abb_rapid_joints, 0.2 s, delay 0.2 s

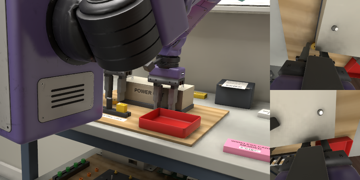R joints 122 13 45 93 -36 -67 68, 505 -63 32, 0 0 -100, 11 -99 0, 35. L joints 133 14 33 103 -31 -57 70, 486 116 35, 0 0 -100, 11 -99 0, 37. Torso joints 680. Base. Camera -258 -519 288, 78 58 -23, 61 -79 5
T_ROB_R: MoveAbsJ [121.8,12.8,44.9,93.0,-36.1,-67.1,68.5], vmax, fine, tool0;
T_ROB_R: g_MoveTo 35.4;
T_ROB_L: MoveAbsJ [132.5,14.1,32.9,102.6,-30.6,-57.2,70.4], vmax, fine, tool0;
T_ROB_L: g_MoveTo 36.6;
Set_torso [680.0];
Set_base [0.0,0.0,0.0];

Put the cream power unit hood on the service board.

T_ROB_R: MoveAbsJ [129.7,15.5,47.6,93.1,-27.3,-76.7,68.5], vmax, fine, tool0;
T_ROB_L: MoveAbsJ [139.0,19.3,39.9,100.7,-23.6,-73.3,60.3], vmax, fine, tool0;
Set_base [0.2,0.0,0.0];
